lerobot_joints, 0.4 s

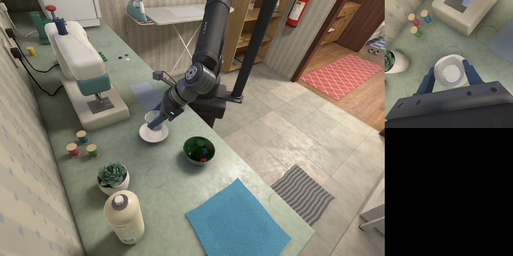R joints -87 17 109 -47 55 -71, 180 422 96, 61 9 -79, 12 -99 -3, 65. Camera 32 876 565, 1 -69 -73, -98 -15 12
{"j1.pos": -86.6, "j2.pos": 17.1, "j3.pos": 108.8, "j4.pos": -47.1, "j5.pos": 55.4, "j6.pos": -71.2, "grip.pos": 59}

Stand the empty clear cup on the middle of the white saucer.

{"j1.pos": -88.7, "j2.pos": 19.8, "j3.pos": 111.7, "j4.pos": -57.5, "j5.pos": 55.5, "j6.pos": -62.9, "grip.pos": 55}
